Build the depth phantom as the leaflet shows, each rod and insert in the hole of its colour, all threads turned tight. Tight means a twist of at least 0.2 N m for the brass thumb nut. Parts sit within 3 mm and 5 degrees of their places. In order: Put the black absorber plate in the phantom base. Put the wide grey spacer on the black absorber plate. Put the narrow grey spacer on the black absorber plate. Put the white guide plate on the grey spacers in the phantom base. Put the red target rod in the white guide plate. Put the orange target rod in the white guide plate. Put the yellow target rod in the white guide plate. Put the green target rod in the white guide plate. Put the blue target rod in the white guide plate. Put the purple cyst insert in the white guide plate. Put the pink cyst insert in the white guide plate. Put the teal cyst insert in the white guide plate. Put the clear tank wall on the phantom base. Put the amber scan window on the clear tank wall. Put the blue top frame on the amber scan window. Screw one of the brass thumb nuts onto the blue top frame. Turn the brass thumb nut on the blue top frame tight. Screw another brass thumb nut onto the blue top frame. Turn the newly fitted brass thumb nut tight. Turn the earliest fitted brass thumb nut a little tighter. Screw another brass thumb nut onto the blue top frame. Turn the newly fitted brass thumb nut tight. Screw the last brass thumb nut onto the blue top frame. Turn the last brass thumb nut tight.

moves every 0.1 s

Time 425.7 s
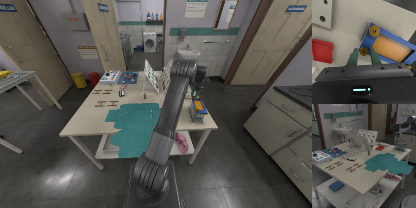C540 R581635430500600500550500413033e529546359 E496540

R499499498500440500500
R499498499500440500500
R499499499500440500500
R499499499500440500500
R499499499500441500500
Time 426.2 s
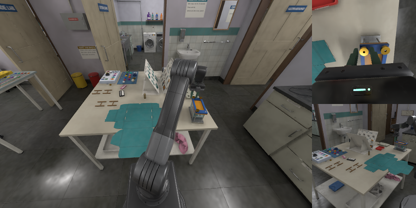C540 R581635430500600500600501506033e529546359 E496540

R499499499501441499500
R499499499501440499500
R499499499500440500500
R500499499500440500500
R500499499500440500500
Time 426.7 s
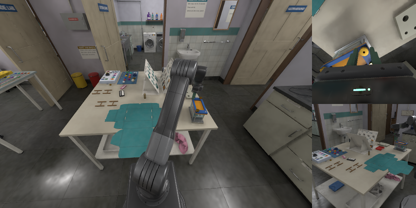C540 R581635430500600500539500592033e529546359 E496540

R499498499500440499500
R499499499500440499500
R499499499500440500500
R499499499500444500500
R499499499500465500500
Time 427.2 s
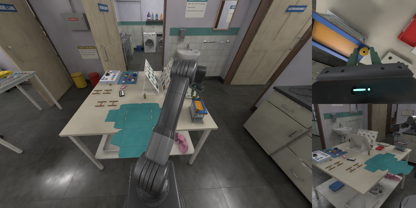C540 R581635430500600500437500578033e529546359 E496540

R499499499500487500500
hold
hold
R499499498501500500467
hold
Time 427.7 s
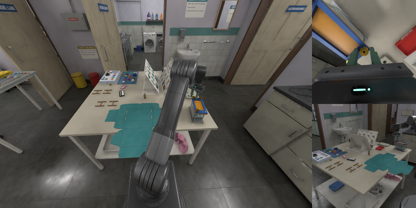C540 R581635430500600500428500570033e529546358 E496540

R499498499
hold
R499499499500505500500
R499499499500525500500
R499499499500547500500
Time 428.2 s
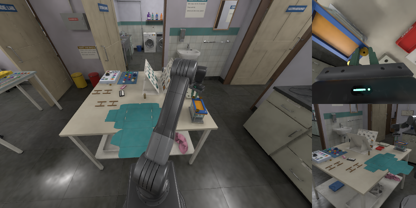C540 R581635430500600500433499574025e529546358 E496540

R499499499500558500500
R499499499500560500500
R500499498500560500500
R500499498500559500500
R499499498500560501500
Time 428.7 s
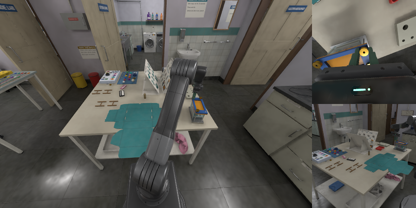C540 R581635430500600500542499591025e529546358 E496540

R499499498500560501500
R499499498500560500500
R499499498500560500500
R499499498500560501500
R499499498500560501500
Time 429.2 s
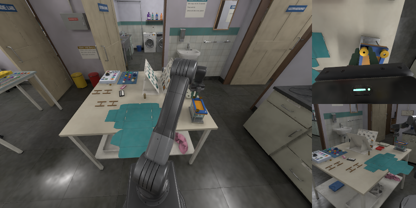C540 R581635430500600501600500503025e529546358 E496540

R499499498500560501500
R499499498500560501500
R499499498500560501500
R499499498500560501500
R499499498500560501500
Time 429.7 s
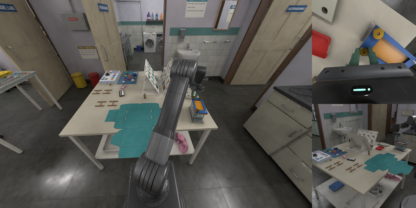C540 R581635430500600500547500412025e529546358 E496540

R498499498500560501500
R498499498500560501500
R498499498500560500500
R498499498500560500500
R499499498500560500500
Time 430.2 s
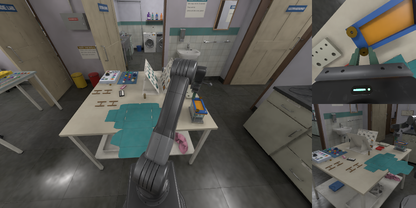C540 R581635429500600500442500419025e529546358 E496540

R499499499500560501500
R499499499500560501500
R499499499500560500500
R499499499500556500500
R499499499500535500500
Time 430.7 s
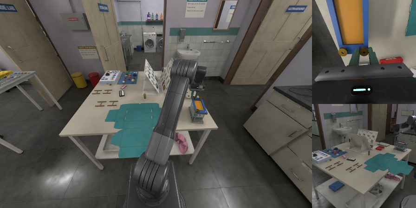C540 R581635430500600500401500514025e529546359 E496540

R499499499500513500500
hold
hold
R499499499500500500510
R499499499500500500509
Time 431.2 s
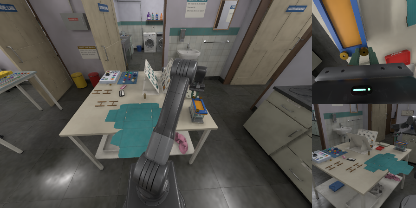C540 R581635430500600500403500525025e529546359 E496540

hold
hold
R499499499500496500500
R499499499500476500500
R499499499500453500500
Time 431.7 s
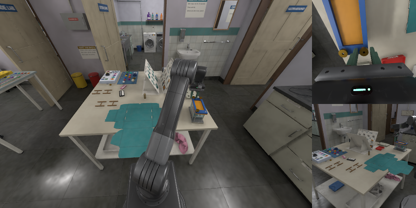C540 R581636430500600500400500501033e529546359 E496540

R499499499501442500500
R499499499501440500500
R499498498500440499500
R499499499500440499500
R499499499500440500500
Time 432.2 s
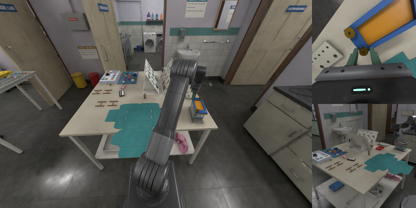C540 R581635430500600500454500411033e529546358 E496540

R500499499500440500500
R499499499500440500500
R499499499500441500500
R499499499500441500500
R499499499500440500500
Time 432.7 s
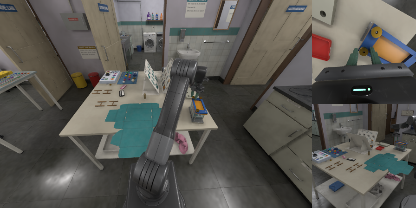C540 R581635430500600500559500419033e529546359 E496540

R499499499500440499500
R499499499500440499500
R499498499500440500500
R499499499500440500500
R499499499500440500500
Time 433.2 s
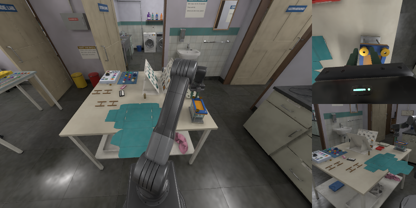C540 R581636430500600500599500517033e529546359 E496540

R499499499500440500500
R499499499500440500500
R499499499500440499500
R499499499501440499500
R499499499500440500500
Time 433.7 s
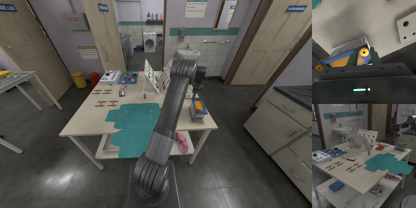C540 R581636430500600500529500596033e529546359 E496540

R500499498500441500500
R499499499500441500500
R499498499500440500500
R499499499500444500500
R499499499501465500500
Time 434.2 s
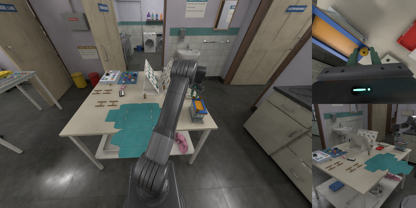C540 R581636430500600500432500574033e529546359 E496540

R499499499501487500500
hold
hold
R499499499500500500467
hold
hold
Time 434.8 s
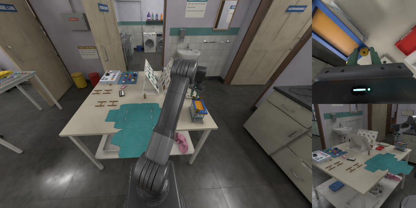C540 R581636430500600500429500570026e529546358 E496540

hold
hold
hold
R499499499500504499500
R500499499500525500500
R500499499500547500500
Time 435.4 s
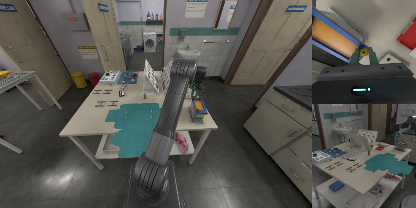C540 R581636430500600500448500585025e529546359 E496540

R500499499500558500500
R500499499500560500500
R500499499500560500500
R500499499500560500500
R500499499500560500500
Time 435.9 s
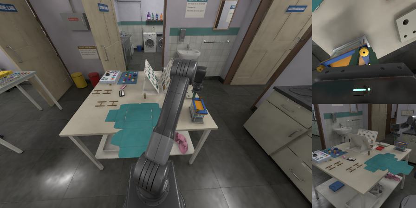C540 R581636430500600500553500585025e529546358 E496540

R500499499500560500500
R500499499500560500500
R499499498500560500500
R499499498500560500500
R499499498500560501500
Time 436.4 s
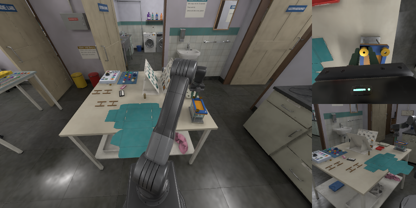C540 R581636430501600500600500491025e529546358 E496540

R499499498500559501500
R499499498500559501500
R499499498500560500500
R499499498500560500500
R499499498500560500500
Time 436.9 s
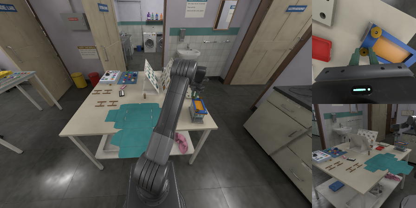C540 R581636430500600500537500407025e529546359 E496540

R499499499500560500500
R499499499501560500500
R498499499501560500500
R499499499501560500500
R499499499501560500500
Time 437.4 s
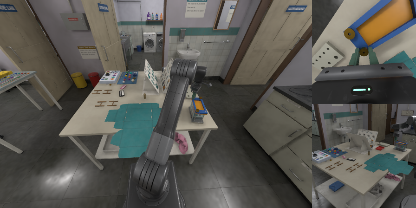C540 R581636430500600500433500426025e529546359 E496540

R499499499501560500500
R499499499501560500500
R499499500501560500500
R499499500500556500500
R499499500500535500500
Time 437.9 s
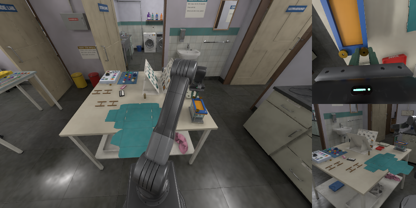C540 R581636430500600500402500520025e529546359 E496540

R499499500500513500500
hold
hold
R499499500501500500510
R499499500501500500508
hold
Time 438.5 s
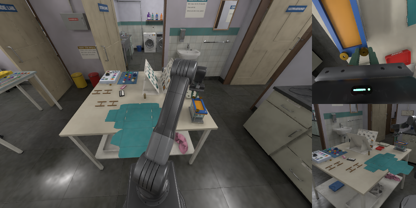C540 R581636430500600500403500526025e529546359 E496540

R499499500500499500500
hold
hold
R499498498500496500500
R499498498500475500500
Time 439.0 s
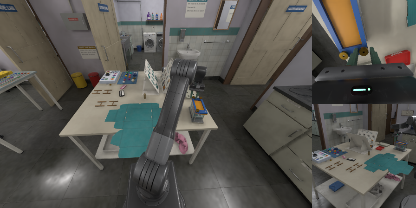C540 R581636430500600500403500523033e529546359 E496540

R500499499500453500500
R499499499501442500500
R499499499501441500500
R499499499500440499500
R499499499500440499500
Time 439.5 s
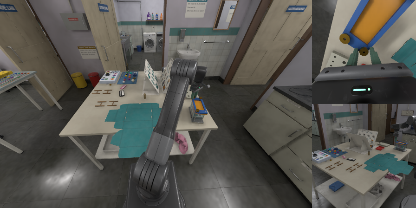C540 R581636430500600500427500431033e529546359 E496540

R499499499500440500500
R500499499500440500500
R499499499500440500500
R499499499500440500500
R499499499500440500500
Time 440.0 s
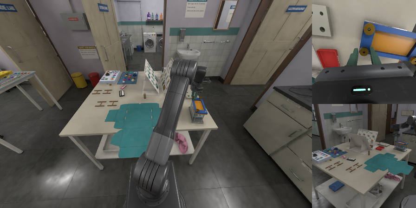C540 R581636430500600500529500404033e529546359 E496540

R499499499500440499500
R499499499500440499500
R499499499500440500500
R499499499500441500500
R499499499500441500500
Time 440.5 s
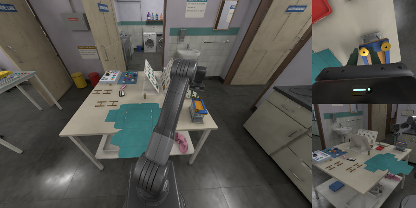C540 R581636430500600500599500483033e529546359 E496540

R499498499500440499500
R499499499500440499500
R499499499500440500500
R499499499500440500500
R500499499500440500500
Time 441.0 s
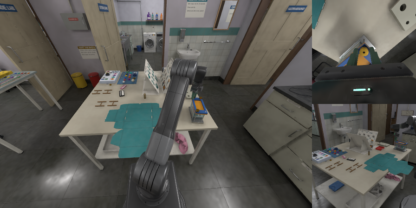C540 R581636430500600500559500581033e529546359 E496540

R499499499500440499500
R499499499500440499500
R499498499500440500500
R499499499500440500500
R499499499500444500500
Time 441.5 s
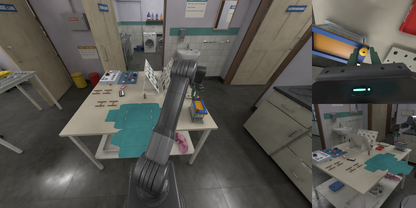C540 R581636430500600500454500589033e529546359 E496540

R499499499500465500500
hold
R499499498500498500500
hold
hold
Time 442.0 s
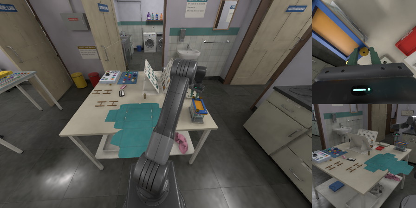C540 R581636430500600500428500570033e529546359 E496540

R499499499501501500467
hold
R500499499500500500500
hold
R500499499500504500500
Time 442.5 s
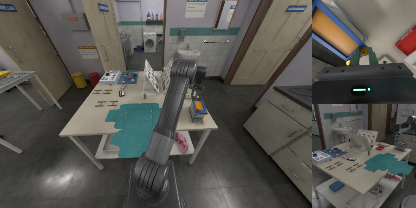C540 R581636430500600500429500570023e529546359 E496540

R499499499500525500500
R499499499500547500500
R500499499500557500500
R500499499500559500500
R500499499500560500500
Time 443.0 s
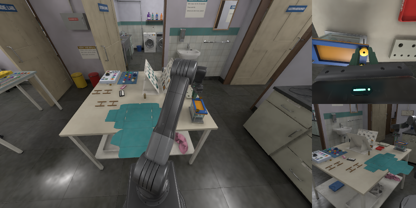C540 R581636430500600500488500599023e529546359 E496540

R500499499500560500500
R500499499500560500500
R500499499500560500500
R500499499500560500500
R499499499500560500500
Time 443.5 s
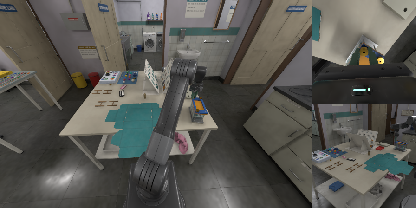C540 R581636430500600500589500545023e529546359 E496540

R499499499500560500500
R499499498500560500500
R499499498500560500500
R499499498501560500500
R499499498501560500500
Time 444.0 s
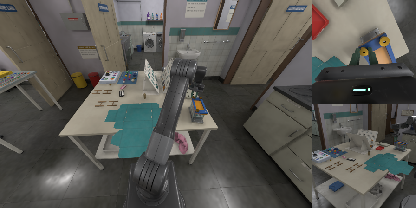C540 R581636430500600500580500440023e529546359 E496540

R499499499500560501500
R499499499500560501500
R499499499501560500500
R499499499501560500500
R499499499501560500500
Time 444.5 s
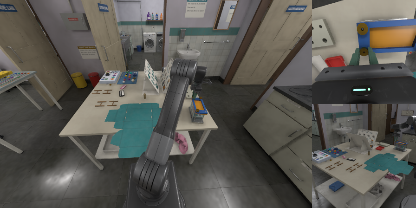C540 R581636430500600500482500402023e529546359 E496540

R499499499501560500500
R499499499501560500500
R499499499501560500500
R499499499501560500500
R499499500501560500500
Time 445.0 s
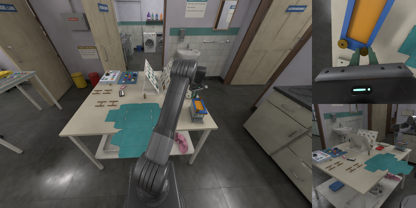C540 R581636430500600500404500472023e529546359 E496540

R499499500500556500500
R499499500500535500500
R499499500501513500500
hold
hold
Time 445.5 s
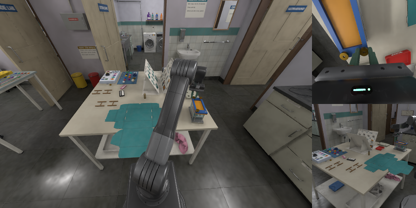C540 R581636430500600500403500526023e529546359 E496540

R499499500500499500510
hold
hold
R499499499501500500500
R499499498501496500500
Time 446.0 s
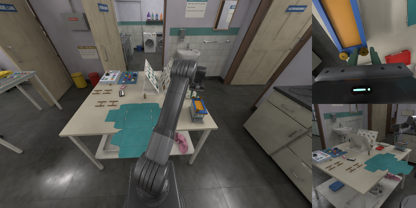C540 R581636430500600500403500525033e529546359 E496540

R500499498500476500500
R499499499500454500500
R499499500500443499500
R499498499500441499500
R499499499500441500500
